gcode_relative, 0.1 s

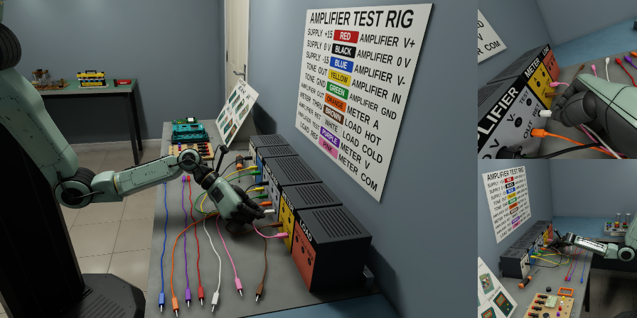R 648 327 44, 62 54 -57, 59 -80 -12, 0, tips 20 54 148, 22 67 149, 8 52 81, -13 48 72. Base. Camera 944 -334 576, -44 78 -44, 87 49 1

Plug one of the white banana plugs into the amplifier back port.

G91 G1 X0.9 Y2.4 Z-0.1 A0.0 B0.0 C0.0 S0.3
M100 (middle) 0.0 0.2 -1.2
M100 (ring) 0.0 0.2 -1.6
